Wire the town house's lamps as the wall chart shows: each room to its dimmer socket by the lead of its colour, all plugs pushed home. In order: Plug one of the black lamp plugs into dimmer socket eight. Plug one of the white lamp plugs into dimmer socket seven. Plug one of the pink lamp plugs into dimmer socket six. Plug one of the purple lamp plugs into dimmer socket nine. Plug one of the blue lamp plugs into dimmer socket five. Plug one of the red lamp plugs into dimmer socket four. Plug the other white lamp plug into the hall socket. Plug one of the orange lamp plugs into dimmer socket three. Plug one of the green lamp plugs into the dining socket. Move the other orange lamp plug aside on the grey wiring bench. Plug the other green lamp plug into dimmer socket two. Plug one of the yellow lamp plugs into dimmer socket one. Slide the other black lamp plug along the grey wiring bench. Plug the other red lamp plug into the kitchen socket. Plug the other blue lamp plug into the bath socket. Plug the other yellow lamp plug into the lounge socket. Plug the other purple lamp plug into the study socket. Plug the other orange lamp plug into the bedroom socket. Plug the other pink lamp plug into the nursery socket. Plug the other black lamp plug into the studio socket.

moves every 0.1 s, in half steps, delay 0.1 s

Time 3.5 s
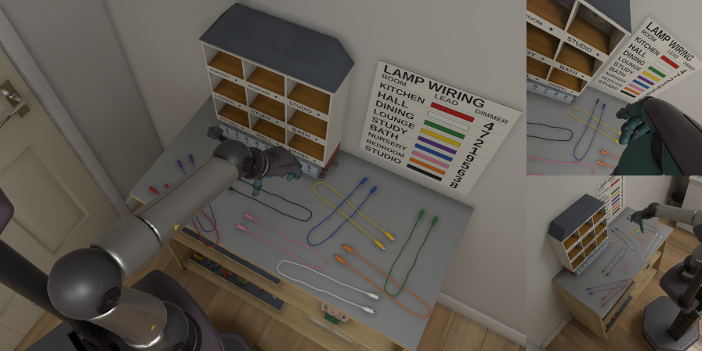C558 R499734397500600500576500565073t515488623i516604624m505548594r489546596l477553601e433656307

Rm500499489r501498482l501495473
Rm500500497l500502490
Rr500500495l500500496
R497504503501500501500r500500498l500501497
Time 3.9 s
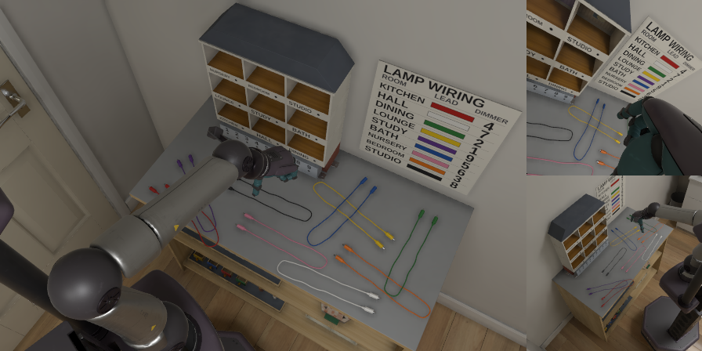C558 R499734397500600500576500565072t515488623i515605624m506544575r490540569l478539563e433656307

R486514515507498507500r500500499l501500498
R469530534515496514500l501500499
R449546553522494520500
R430560571531494528500
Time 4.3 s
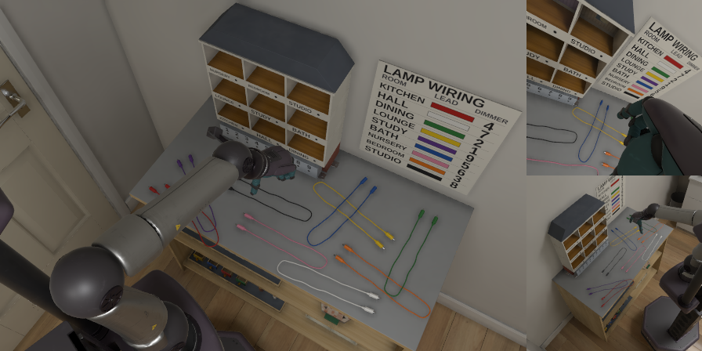C558 R497737399497600503576500565072t515488623i515605624m506544575r490540567l479539560e434656307

R416572580537498534500
R409578582540506536500
R411584573540514539500e539504555
R419590559537524537500e533506565
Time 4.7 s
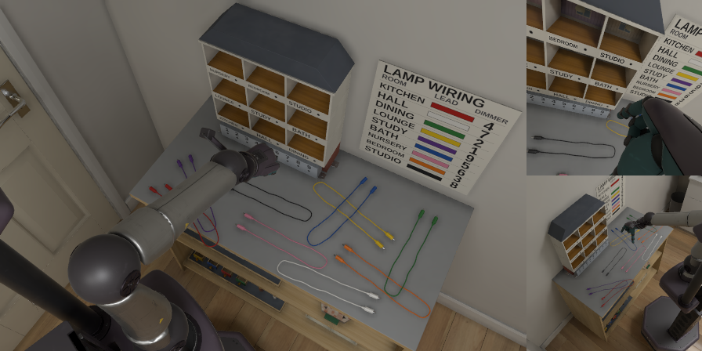C558 R482749415477594524575501566072t515488623i515605624m506544575r490540567l479539560e442656315

R435596538531536531500
R455600513524546522500
R474602487515550514500e515514576
R490598464506550505500e506516573
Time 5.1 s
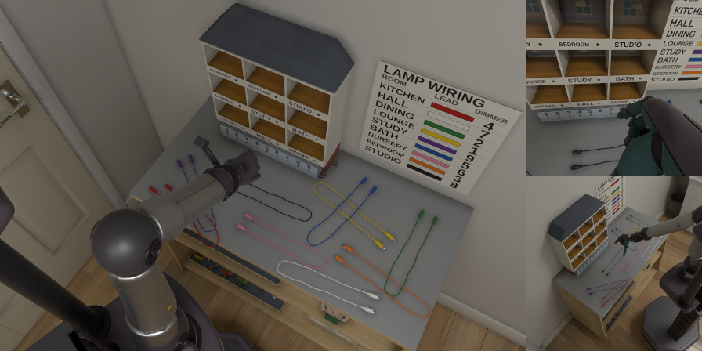C558 R471765422469583545586505550072t515488623i515605624m506544575r490540567l479539560e446658327

R503592443497550497500e499516569
R513580433492546490500e493516561
R515564430490538488500e491514551
R516546438491530489500e489512539
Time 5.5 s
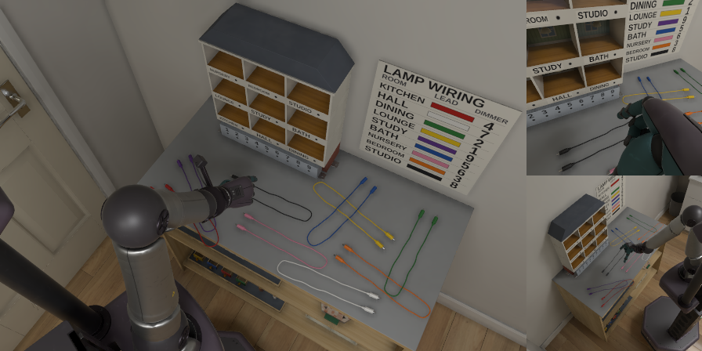C558 R472780414483584552597504524072t515488623i515605624m506544575r490540567l479539560e445660338

R512528454492520490500
hold
hold
R501502496
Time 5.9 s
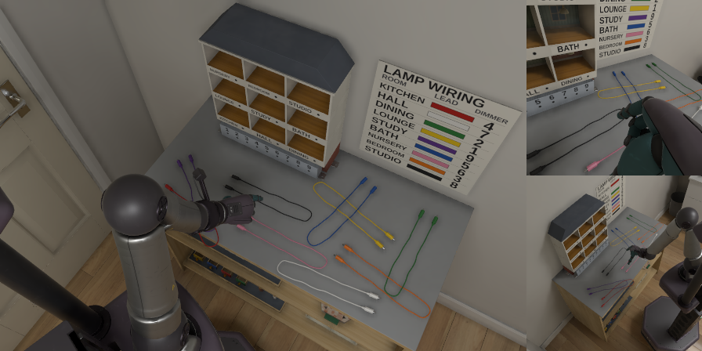C558 R474785407493587550599500513072t515488623i515605624m506544575r490540567l479539560e444661341

R500500497
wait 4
R498498496
R500498494
hold
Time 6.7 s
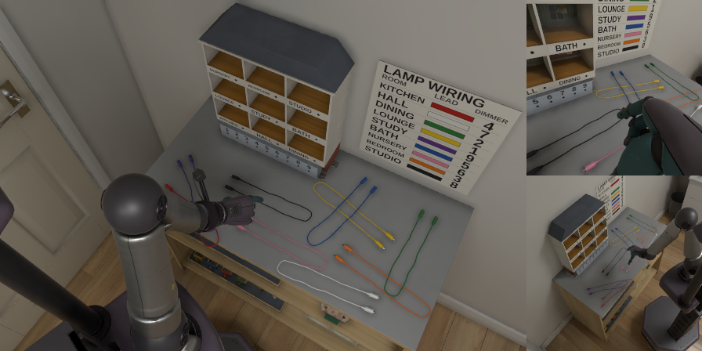C558 R474785407494587549599500513072t515488623i515605624m506544575r490540567l479539560e444661341

hold
hold
hold
B503501507
B509503522
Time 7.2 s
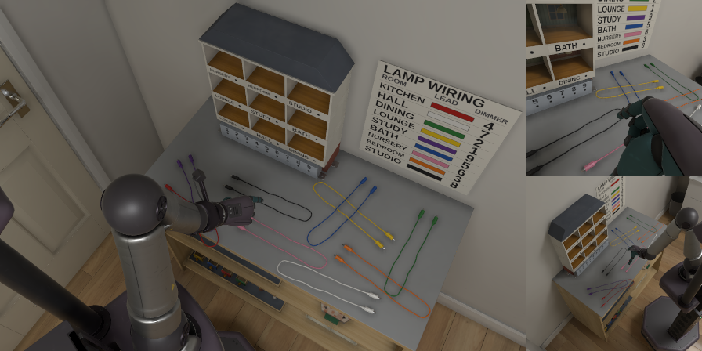C558 R474785407493587549599500514072t515488623i515605624m506544575r490540567l479539560e444661341

B517505540
B523507555
B527508564
B528508567
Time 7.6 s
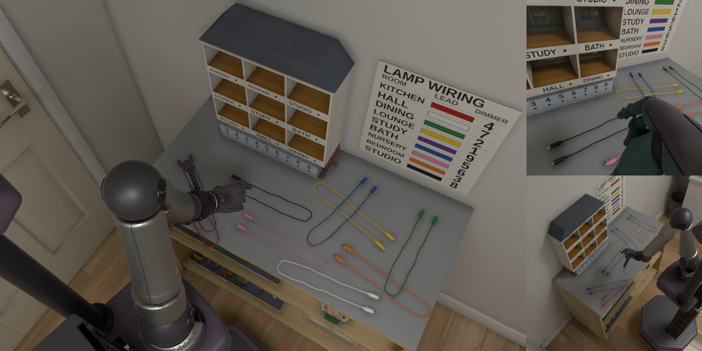C558 R463785421486587548596500528072t515488623i515605624m506544575r490540567l479539560e443661351

B526508563
B522507554
B517505541
B510503523
